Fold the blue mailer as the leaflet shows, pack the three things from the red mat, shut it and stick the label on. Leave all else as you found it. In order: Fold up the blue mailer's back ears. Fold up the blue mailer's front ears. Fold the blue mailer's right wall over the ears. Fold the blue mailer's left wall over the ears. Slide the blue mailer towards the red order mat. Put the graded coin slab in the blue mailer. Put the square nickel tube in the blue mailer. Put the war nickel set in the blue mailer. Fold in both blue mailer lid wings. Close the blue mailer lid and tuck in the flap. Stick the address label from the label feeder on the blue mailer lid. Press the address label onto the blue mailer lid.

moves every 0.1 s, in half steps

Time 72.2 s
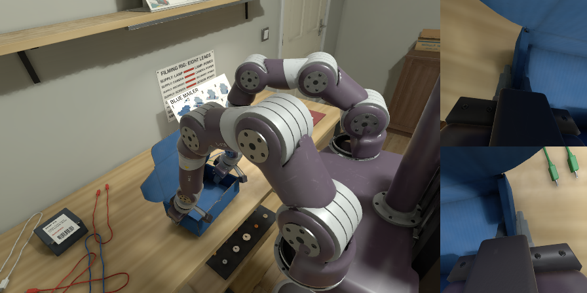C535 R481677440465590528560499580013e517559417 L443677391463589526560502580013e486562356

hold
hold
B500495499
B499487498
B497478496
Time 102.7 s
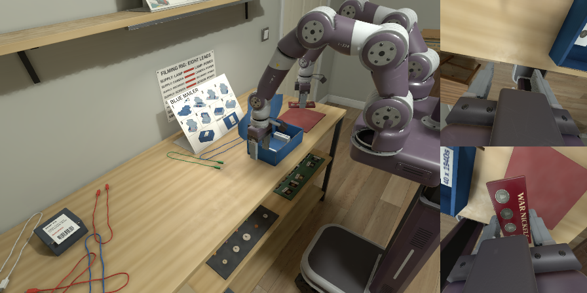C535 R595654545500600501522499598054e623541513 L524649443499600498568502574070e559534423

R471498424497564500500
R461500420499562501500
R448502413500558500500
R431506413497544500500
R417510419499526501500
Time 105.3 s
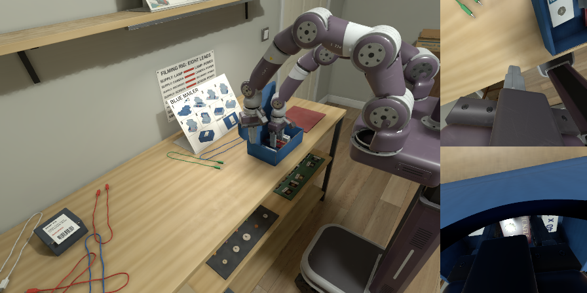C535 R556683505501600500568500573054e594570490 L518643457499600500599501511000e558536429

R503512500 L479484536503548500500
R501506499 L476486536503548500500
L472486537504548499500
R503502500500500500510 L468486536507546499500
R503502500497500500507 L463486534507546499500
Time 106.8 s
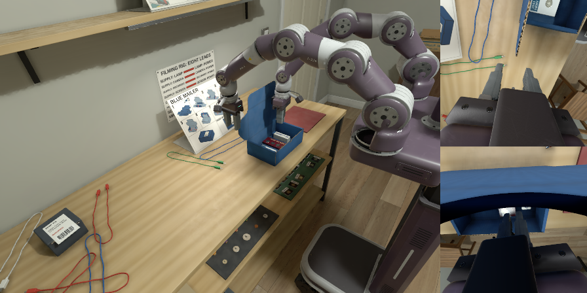C535 R561652511499600500555500584009e606545491 L500636476505600507572502430040e547545436

R576452574500440497500
R578458577500440497500
R577460579501438499540
R564464574501438499500
R547468569500438500500
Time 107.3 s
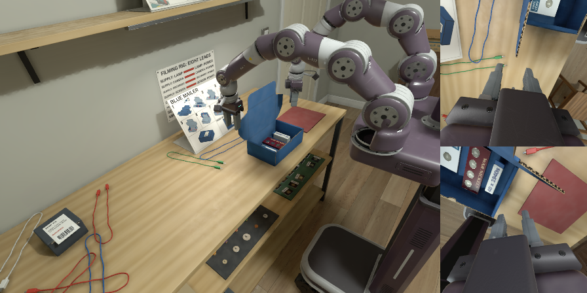C535 R580641531499600500501500600040e620535500 L500636476504600507572502431040e547545436

R522476566500438503500
R500482562499438504500
R486488557499440504500
R478490551500444506500
R478490543499452507500
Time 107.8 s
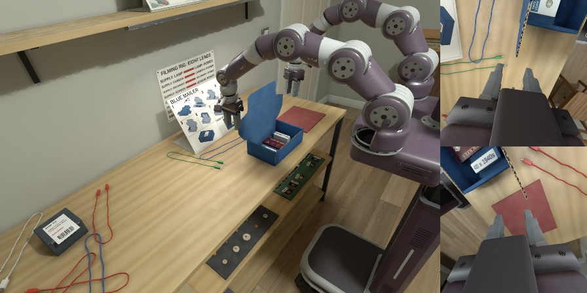C535 R580637547496600496447501585040e622539509 L500636476504600507572502431040e547545436

R482492535500460506500
R487494527500470506500
R490496518500478503500
R494496509500488503500
R499498501501496501500
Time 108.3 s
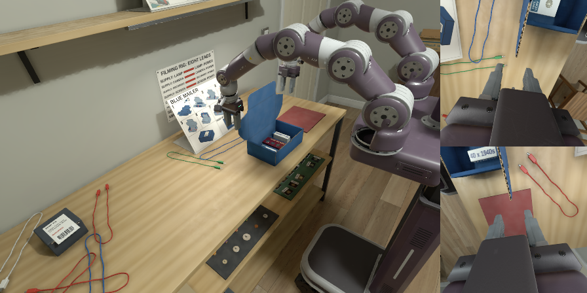C535 R576636554494600494427500568040e620543514 L500636476504600507572502431040e547545436

hold
hold
R490502476 L521502510500498500500
R478508456501502501492 L541508521501494501492
R471508455 L543510528
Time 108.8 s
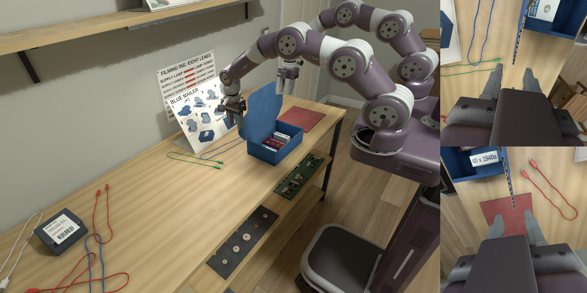C535 R574637550494600495427499569033e619542511 L504637479504600508573503432033e549544438

R471508461500500500493 L536508529500500500493
R479508473 L524506524500500500500
R487506485499500501474 L516504515500500500474
R494500492
L507500501
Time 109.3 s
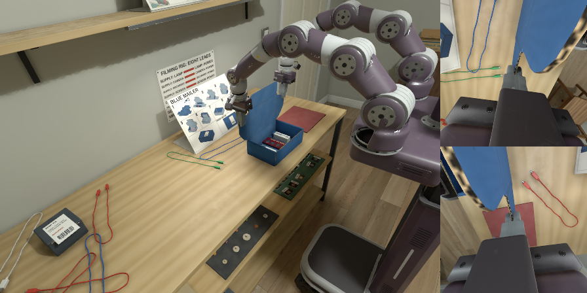C535 R568639544494600495427499569002e616543508 L510639484503600508574503432002e552544441

hold
R500498492500504500500 L507500501501496499500
R507498484499528501500 L514500494501474499500
R513498476499554501500 L525500488501446499500
R517498463497578500500 L538500487501420499500
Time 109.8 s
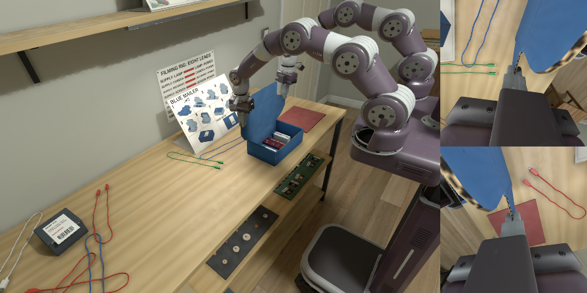C535 R570639542492600497443498582002e617541507 L512639483502600509586503449002e554542440

R515498453497598500500 L547498487501404499500
R507498448497606500500 L552498495500396497500
R498498445496608501500 L554498502500394497500
R488498446496606501500 L551498514500396497500
R481498451496602501500 L547498521500400497500
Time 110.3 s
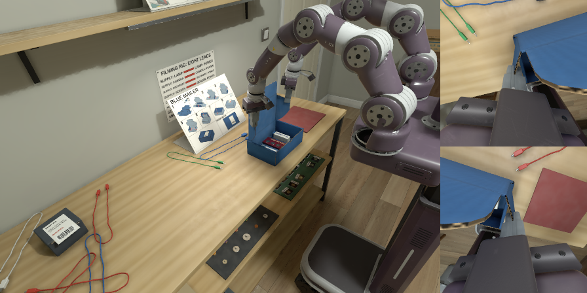C535 R571639530492599506538498592002e618534497 L524639482493599508590503543002e563535440

R477498461496590501500 L538498524500412497500
R477498469496572501500 L531498522500430497500
R487498482497540503500 L519500515500460500500
R496498490499512501500 L510500507500488500500
hold
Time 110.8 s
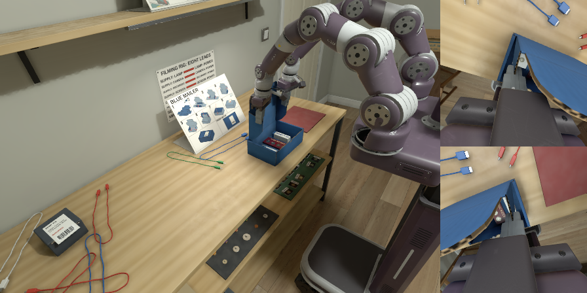C535 R567639524495599508581499559002e615535493 L529639486491599505555501584002e566535443

hold
R504502490503500506504 L510502496503500506504
R508504486509500511500 L517506491510500510500
R514506486507494516500 L517508489513506510500
R514506489504490516500 L513508487513510507500
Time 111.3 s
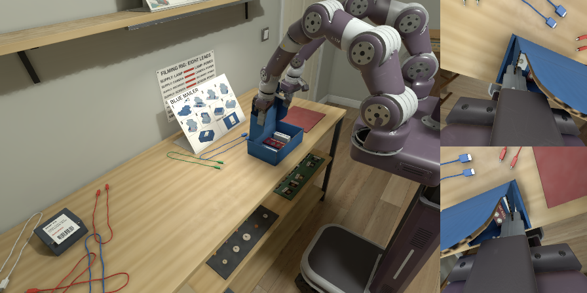C535 R569640522487598513581502559002e618533491 L531640485485598511555499583002e569533441

R513506490502488516500 L511508486514512506500
R513508490500488517500 L511510486516512504500
R517514486504488521500 L515514484518510510500
R520516483510490524504 L518518481521508515500
R518516484513494521500 L517520480519506515504
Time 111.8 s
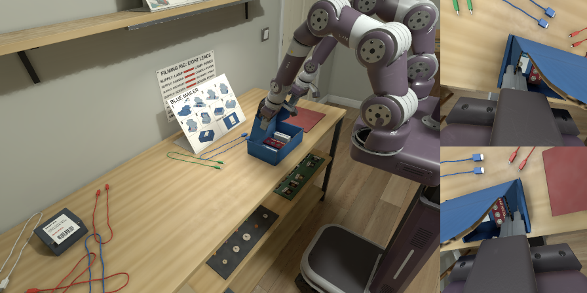C535 R573644519468593518572512568004e623531490 L534643481476593530564492576003e571531436

R517516486513496518500 L518520484517504514500
R517518486514496520504 L523522489519502515500
R518522487519496521500 L520526486519502518500
R514522486523500520500 L515526484516502521500
R510518487521504513500 L511522486510500518500
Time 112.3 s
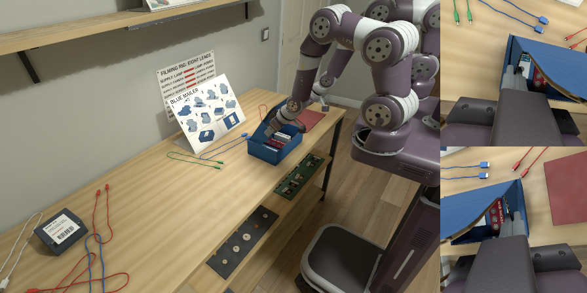C535 R577650516451581533567511573004e630540484 L537649477460580544568494573003e572537437

R507514490521506507500 L508518489506498517500
R507514490521508504500 L507516490506496514500
R508516491521506507504 L507520490507498516500
R511522491523500514500 L508526489511500520500
R511526491524496518500 L510530487514502523500
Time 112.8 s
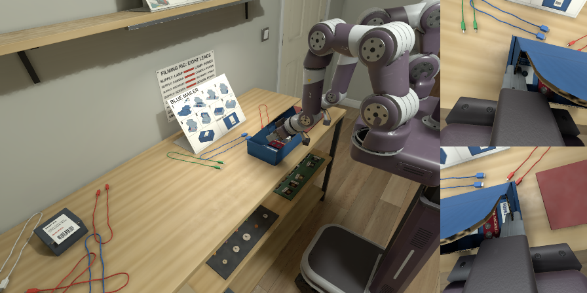C535 R579655515447567552571501571002e624549479 L539654475445567550567499574002e574547442

R508528491521496518500 L508530489516502521500
R507524493517498514500 L507526490513502518500
R506514494511498508500 L506518491507502510500
R503506494504498504520 L506508494501500504520
R501500496 L504504496
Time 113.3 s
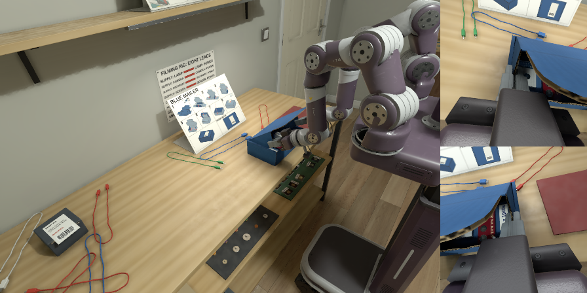C535 R580660514439553559569499572011e622561477 L540660473438553558568501573022e574561445

Le525496452
hold
R504496496497500497500 L504496496497500497500
R513488490493500493500e490470501 L511488489493500493500e528470449
R518480484487500487500 L517480483489500486500
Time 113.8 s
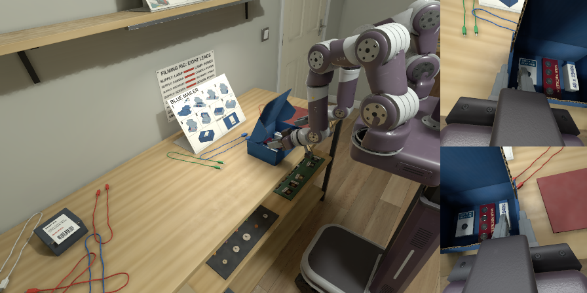C535 R581659513440556557569500572022e621558477 L541659473439556556568502573022e577558440

R525476480484500482500 L520474474484500482500
R524480484486500483500 L517478477484500485500
R513488493 L510488487490500490500
R504498499497500497500
hold
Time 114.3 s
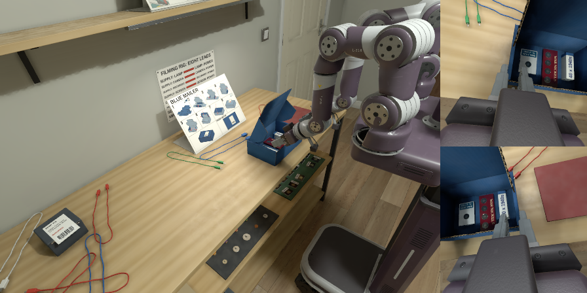C535 R586655510446567552569499573022e624548477 L544655468445567550568501573022e579548434

hold
hold
R493484513499494490504 L489486509490504499504
R485470530497486480500 L475472520482508496500
R473464541493482473500 L462464530476512490500
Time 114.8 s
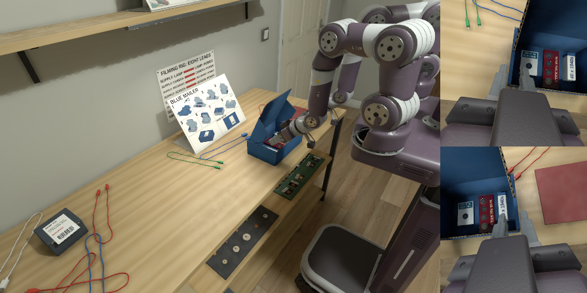C535 R584652513449571548565495576026e625543480 L541652470448571547571505571026e578543433

R465462544487484470496 L456462533473514485496
R465468536484492473500 L463468531476508482500
R472478523484498482500 L475478526481502485500
R485488510 L489488514490500490500
R496494501497500497500
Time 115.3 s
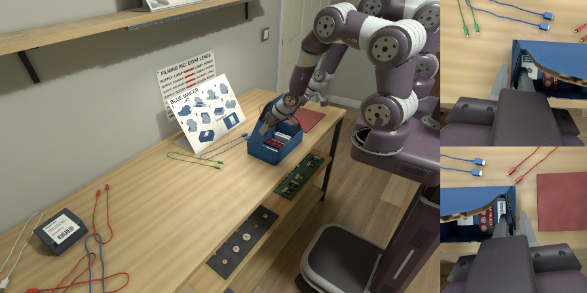C535 R576646521461585535558493581022e625534486 L533646478461585535576508565022e574534433

hold
R503498497500500500478 L504498499501500501478
hold
hold
hold
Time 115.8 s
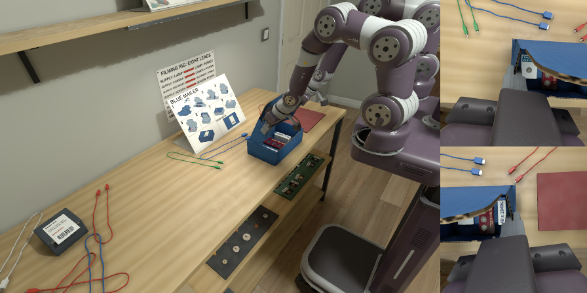C535 R576646521461585535558493581002e625534486 L533646477461585536576507565002e574534433

R501500499501502501500 L500500500500498500500
R499502493499510504500 L506500503504490499500
R497504489497518511500 L511504503508482497500
R498508484499520516500 L514508500513480501500
R503512483503518520500 L516512496516484507500
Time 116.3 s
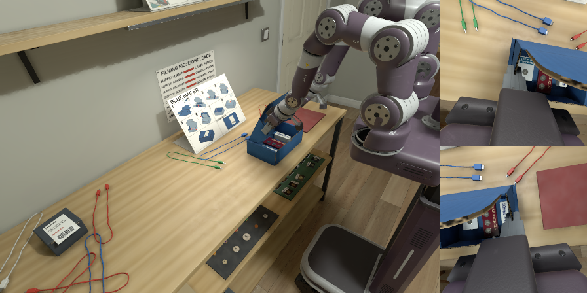C535 R576647519460583539567498574002e624536484 L535647478458582538568501573002e576536433

R508518486511508520500 L515518490516494513500
R514522489519500518500 L513522487514500520500
R515522490520496517500 L510522487513504521500
R513520493518494513500 L507520487510504518500
R508512494511496508500 L507514490506502514500
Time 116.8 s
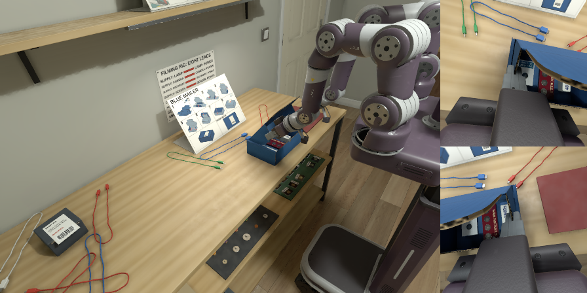C535 R578653517447568551568499573002e623546481 L537652476446568549568501573002e577546435

R507506496507498504500 L504506493501500507500
hold
R503500497500500500520 L503500497499500501520
R503498497
hold
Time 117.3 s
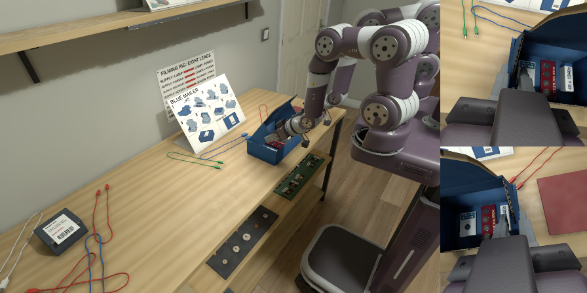C535 R579654516445566552568498574022e623548481 L538653475444565551569503573022e577548436

hold
R501498499 L501498499
R508492491 L508492491
R518486484 L517484483
R528482474 L527480473
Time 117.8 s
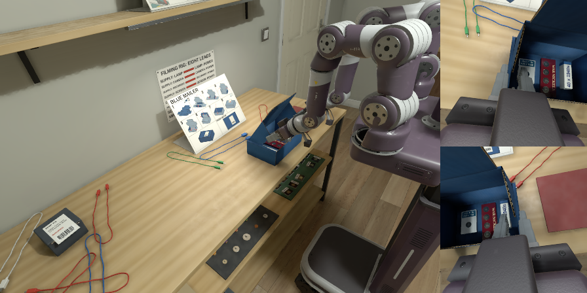C535 R581652514445566552568498574022e624546480 L540652473444566550568503573022e579546435

R532482470 L532482470
R522490480 L522490480
R510498493
hold
hold
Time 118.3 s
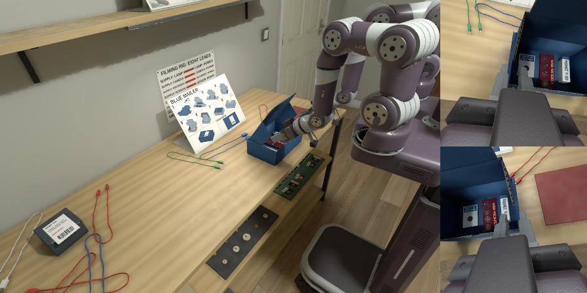C535 R585650510445566552568498574022e626544477 L544650470444566550568503573022e581544433

R500498500
hold
L503496497
R500498497
hold
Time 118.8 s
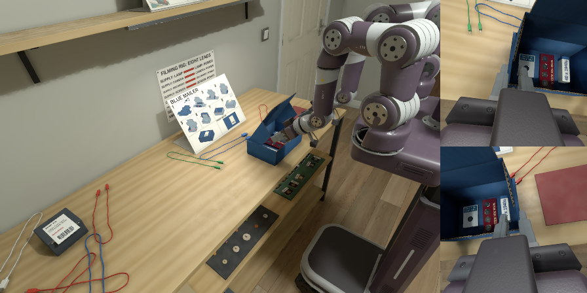C535 R584650510445566552568498574022e626544477 L544650470444566550568503573022e581544433

hold
hold
R511470491493500493478 L481502476496498493500
R521446484486500486500 L463506455491498489500
R518458487489500489500 L473504465
L491498486
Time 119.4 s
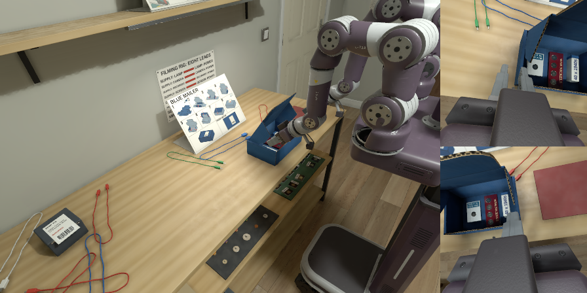C535 R587643508450573547567499574000e632534476 L539651463447570548568502573022e576542429

hold
hold
hold
hold
hold
hold
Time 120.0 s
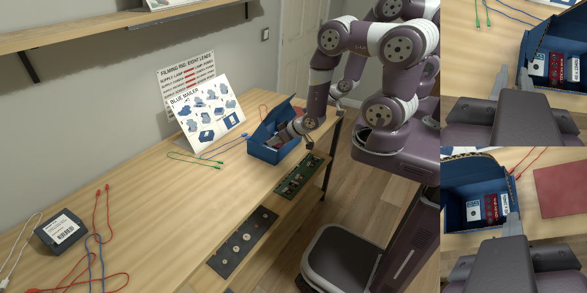C535 R587643508450573547567499574000e632533476 L538651463447570547568502573022e576542429

hold
R500480492499500499500 L489502492496502496478
R497442480494500494500 L463506472486506489500
R491414469494500494500 L449508466479510487500
R480406463 L452504483476516490500
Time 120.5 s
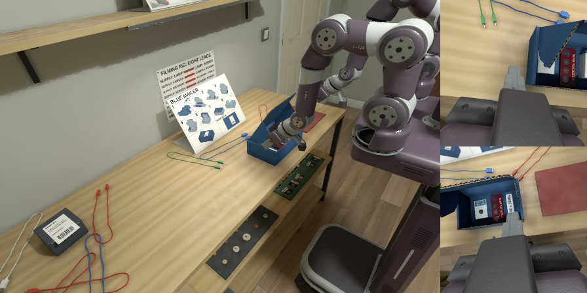C535 R586630504452576545567499574000e638524472 L530652459455579542573505569000e570540425

R464412465501500501500 L462502502473522493500
R446422469501500504500 L468500513469522495500
R429436478501500504500 L470500519469520497500
R415454486504500504500 L470500521470522496500
R417470499504500504500 L470500519473526493500
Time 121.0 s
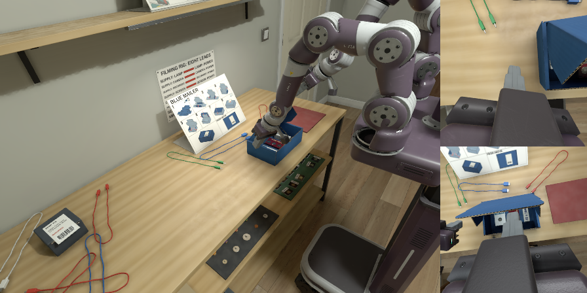C535 R568613498450573547568499574000e637513468 L521653463466590527586518548000e565539427

R431480516 L470500519477528492500
R454492524 L470500516479526493500
R479506519 L477500517483522494500
R493516510 L486500520489520494500
R507524496 L486500520489522494500
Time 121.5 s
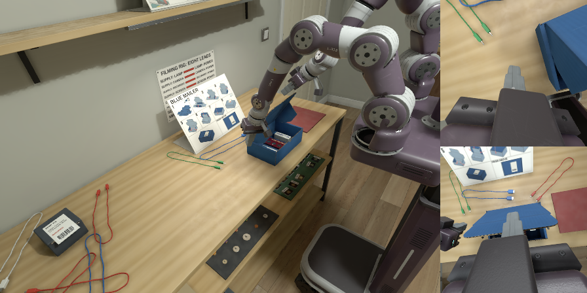C535 R559614502450572547568499574000e629516470 L514654468479596518596517524000e558541433

R528534474e486510492 L478504523486528494500
R544542461 L476506530490532493500
R546548459 L479506536494534492500
R539540466 L482508535497536492500
R523520483 L483508537497536494500
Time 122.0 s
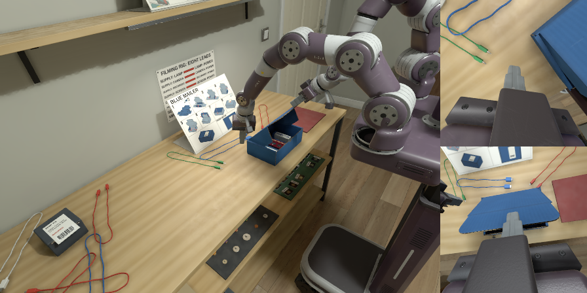C535 R568625494449572547568499574000e627520465 L508656476491598515599510492000e552548438

R504502499 L482508538497534494500
R490484510 L482506538496534493500
R482472519 L482508538496536493500
R479468521 L482508538496534496500
R485466516 L490510541497534494500
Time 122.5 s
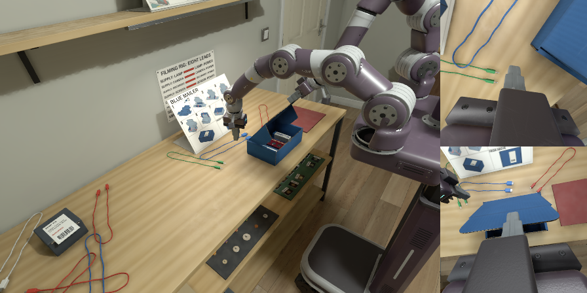C535 R564619497450572547568499574000e628518467 L503658487502599511591503459000e546561443

R497466506 L503510548499536493500
R511474491 L523514556503532494500
R522488480 L551516565507522496500
R525498480 L573516569510516496500
L580516570510514496500
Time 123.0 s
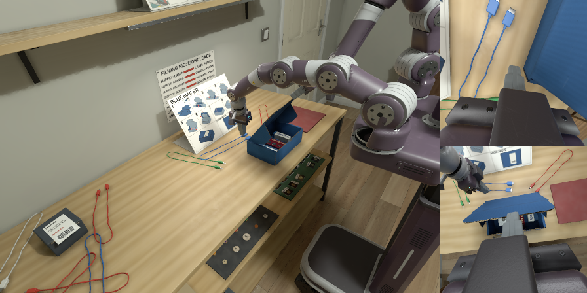C535 R568615494449572547568499574000e633514466 L514663504510599513579500439000e549572452

R506500497 L580518564511514494500
L571518556511512494500
L560516536507508496500
L547516510504504499500
L531512494
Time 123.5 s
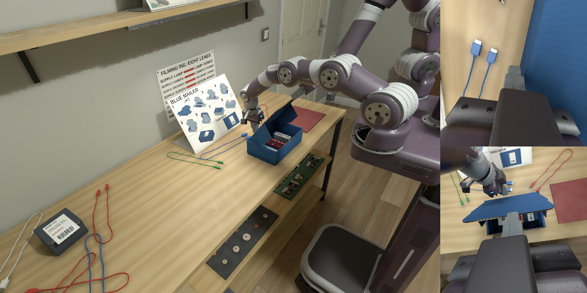C535 R568616494450572547568499574000e633514466 L530668514515597518573502432000e556574457

L516504493
hold
hold
hold
hold
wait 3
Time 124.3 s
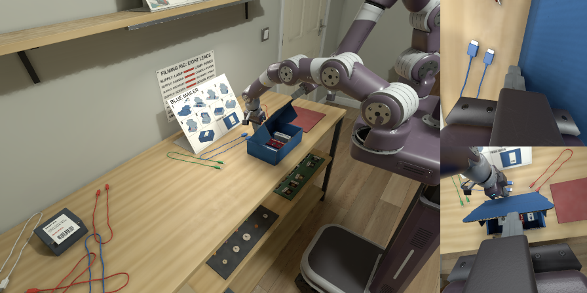C535 R568616494450572547568499574000e633514466 L531669513515597518574502432000e557573457

R489502511 L506498494
R479504521 L510500493501502499500
R487510516 L507500496
R501518501
R508522491
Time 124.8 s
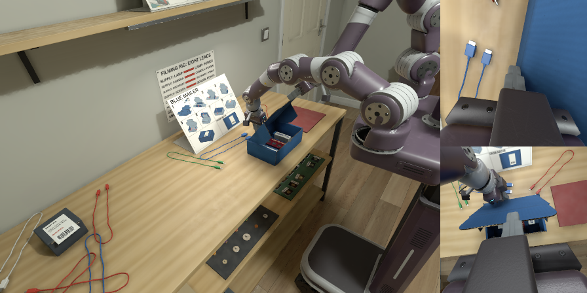C535 R565619497450572547568499574000e629517467 L532669513515597519573502432000e557572457

R508520491
R507518493
R508524494 L503498497499500501500
R511532491 L503498497494500503500
R513542490 L503498497490500507500
